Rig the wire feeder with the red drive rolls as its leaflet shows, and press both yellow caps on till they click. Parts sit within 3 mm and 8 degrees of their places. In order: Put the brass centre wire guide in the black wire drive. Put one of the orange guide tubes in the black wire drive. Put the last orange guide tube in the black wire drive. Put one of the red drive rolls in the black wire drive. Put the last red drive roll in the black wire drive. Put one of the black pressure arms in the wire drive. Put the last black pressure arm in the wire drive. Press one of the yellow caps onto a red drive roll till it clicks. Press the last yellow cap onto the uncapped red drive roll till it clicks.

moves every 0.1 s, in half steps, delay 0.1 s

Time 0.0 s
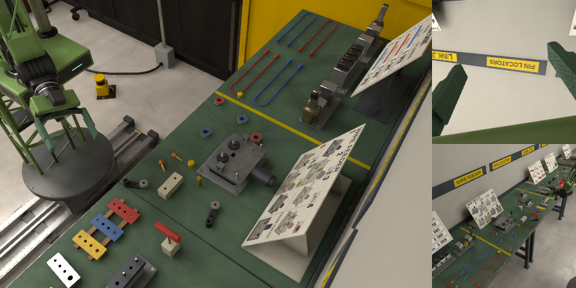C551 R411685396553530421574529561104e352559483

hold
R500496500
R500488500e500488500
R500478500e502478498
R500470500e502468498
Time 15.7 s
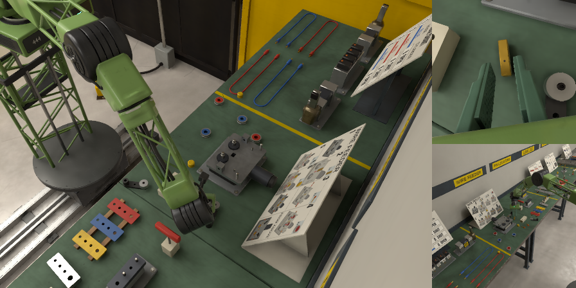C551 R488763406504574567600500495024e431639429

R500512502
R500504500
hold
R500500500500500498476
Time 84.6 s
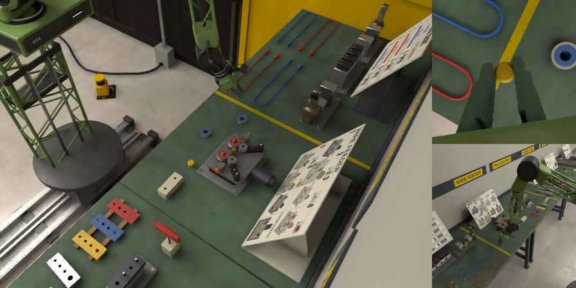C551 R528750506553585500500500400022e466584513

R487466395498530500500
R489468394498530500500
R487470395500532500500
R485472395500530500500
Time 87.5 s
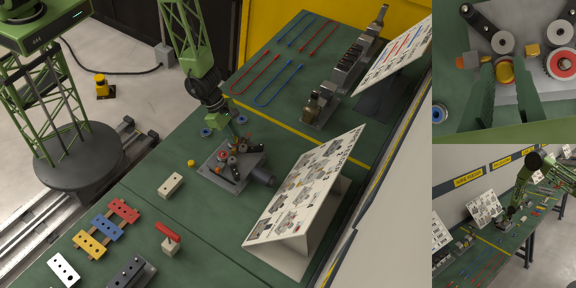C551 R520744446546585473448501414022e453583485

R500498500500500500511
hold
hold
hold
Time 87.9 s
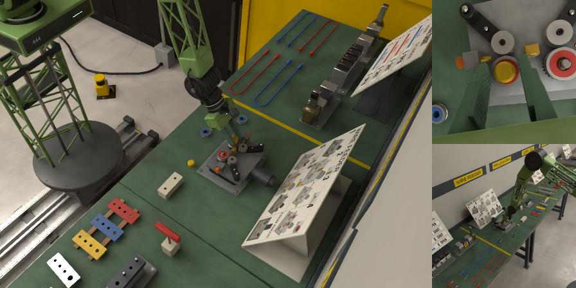C551 R520744446546585473448501414033e453583485

hold
R500476500
R494458499
R463468496500502500503
R430494491500504502500
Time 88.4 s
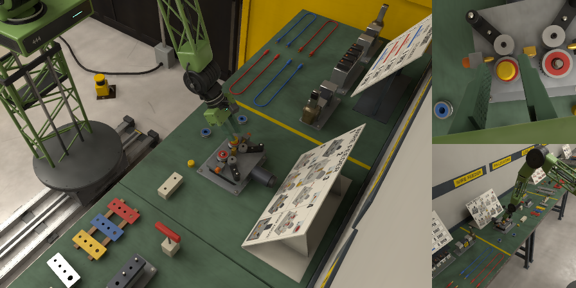C551 R517738446546585473448501415033e450577485

R411512486500506502500
R401524488500508500500
R400536486500508500500
R404542483500506502500
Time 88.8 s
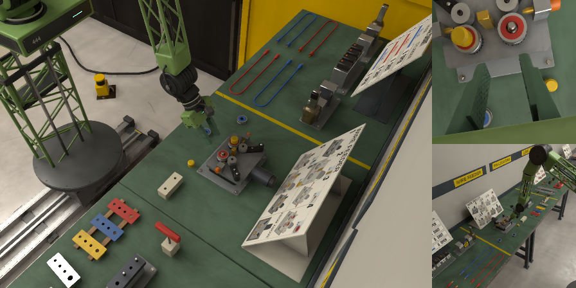C551 R493744442544585470443500418036e444577477

R412544484500506502500
R427548486500506502500
R453546487500504502500
R478538489
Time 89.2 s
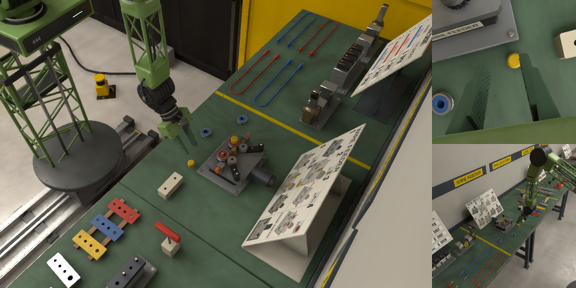C551 R480753440542585469440500420036e442584468

R493520495
hold
R500500500
hold
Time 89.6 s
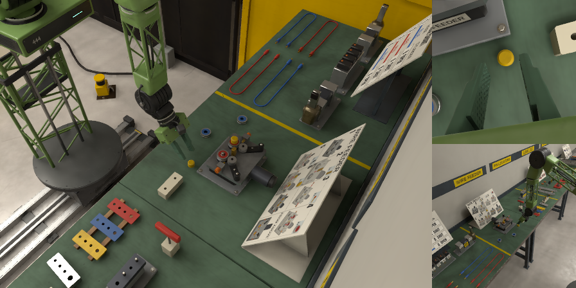C551 R479755439542585469440500420036e443586466

R502504498
R507516495
R514530490
R516534487
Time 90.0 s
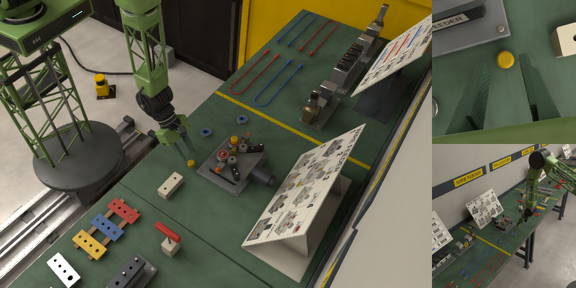C551 R481760437542585469440500420036e444590465

R511532492
R507528495
R505524495
R502514498
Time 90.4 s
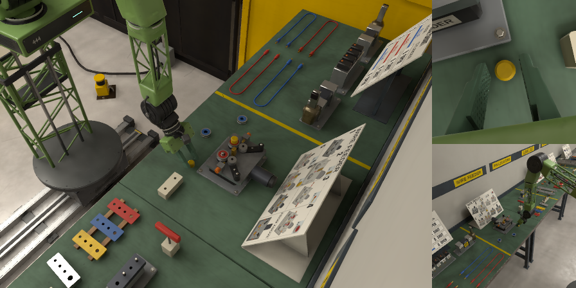C551 R483765436542585469440500420036e447596463

hold
hold
R500500500500502500463
hold
hold
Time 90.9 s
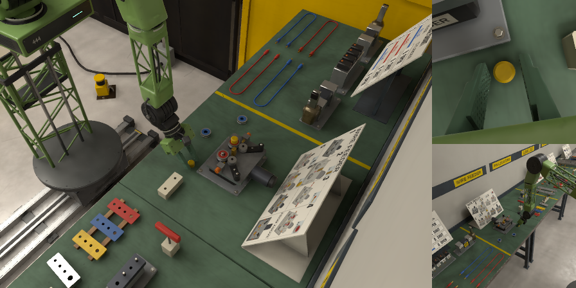C551 R483766436541585469439500420031e447597463

hold
hold
hold
hold
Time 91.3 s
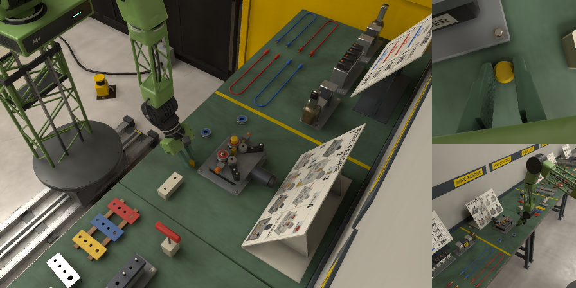C551 R483766436541585469439500420022e447597463

hold
R500480500
R502460500
R510446500
R524442498500498500500
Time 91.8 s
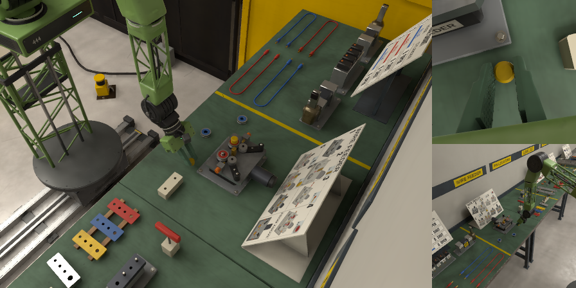C551 R483760436541585468439500420022e445590466

R542436495
R555432491
R565438491
R571446490500498500500
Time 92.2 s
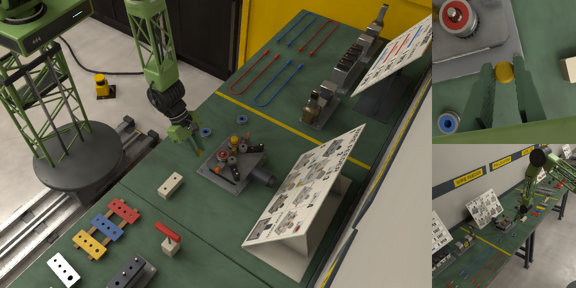C551 R493746435542585469440500420022e443579473

R569460489
R563474490
R546496495
R526514498
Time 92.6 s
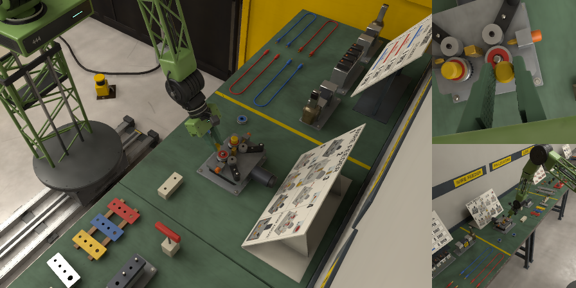C551 R508738432542586469441500419022e445578477

R512514496
hold
hold
hold
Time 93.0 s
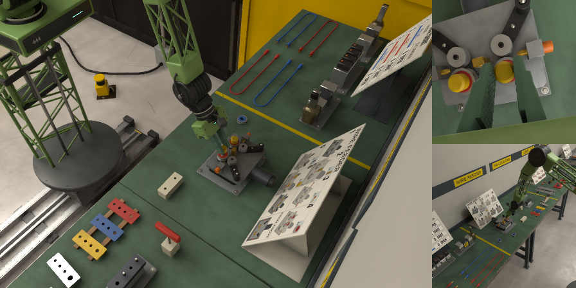C551 R510740432542585469441500419022e446580477

R500508500
R500514502
R500518500
R500518500
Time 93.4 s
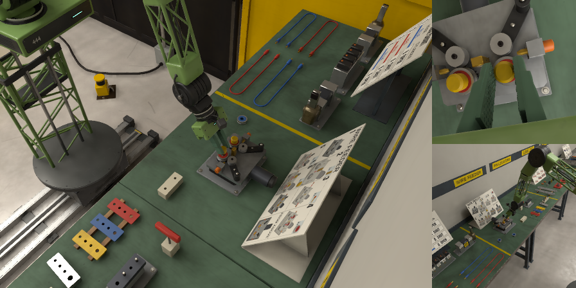C551 R510742432542585469441500419022e447582476

R500520500
R500522500
R500516500
hold
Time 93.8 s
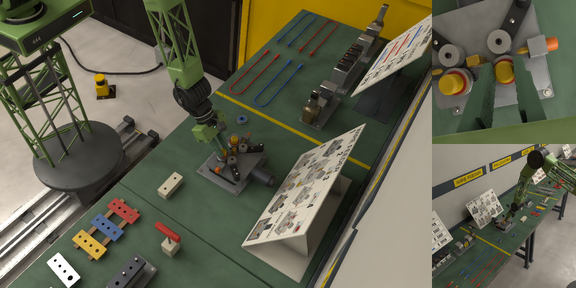C551 R510745432542585469441500419022e448584475

hold
R500506500
R500500500
R500498500
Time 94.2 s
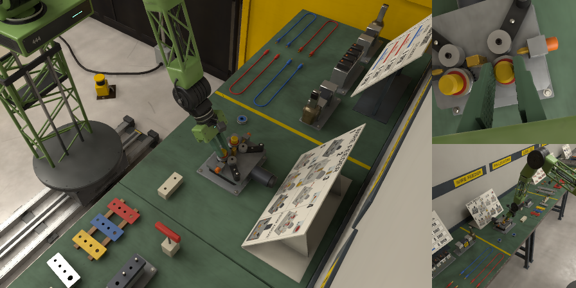C551 R510745432542585469441500419022e448583475

hold
hold
R500498500500500500514
R500498500500500500511
hold
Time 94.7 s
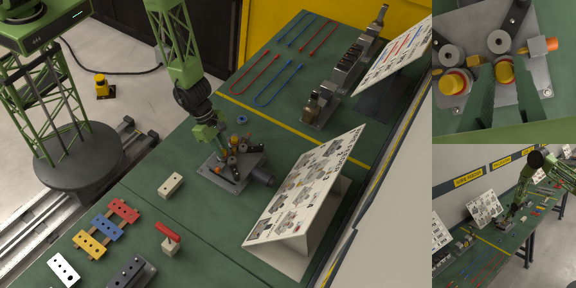C551 R510745432542585469441500419032e448583475

hold
hold
hold
R500472500
R498444502
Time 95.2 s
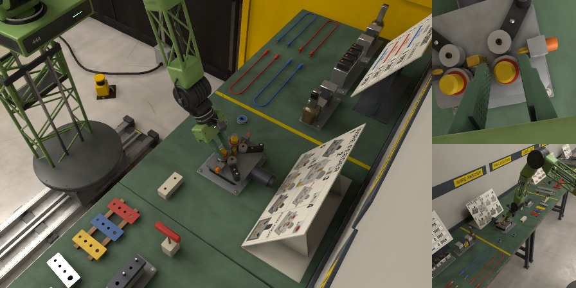C551 R510743432542585469441500419033e447581476

R487432508
R478436516500500500536
R463438524
R447442535
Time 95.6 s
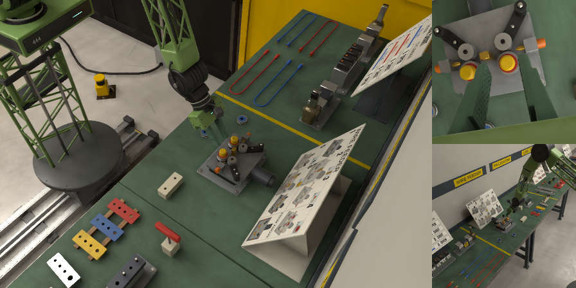C551 R505728436542585469441500419042e440568481

R447452535
R455462532502500502500
R465470524
R476478516
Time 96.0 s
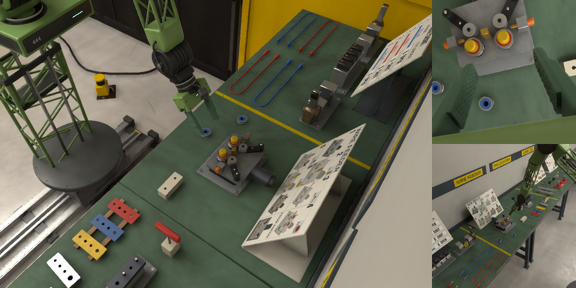C551 R495718443542585469441500419069e433557485

R489492508
hold
hold
hold
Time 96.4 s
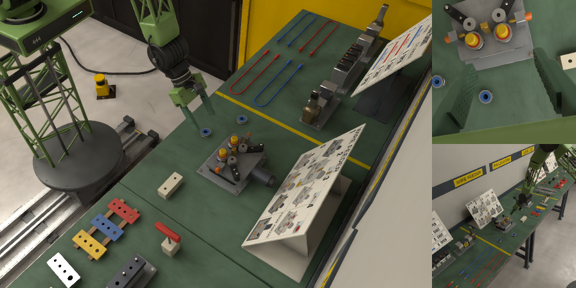C551 R493717444542586470441500419069e432555486

hold
hold
hold
hold
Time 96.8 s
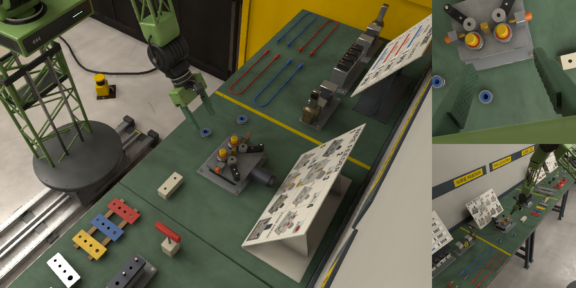C551 R493717444542586470441500419069e432555486

hold
hold
hold
hold
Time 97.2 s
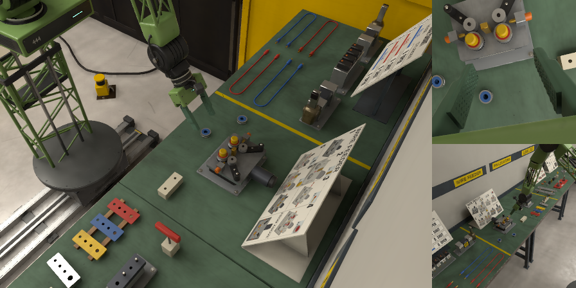C551 R493717444542586470441500419069e432555486

done
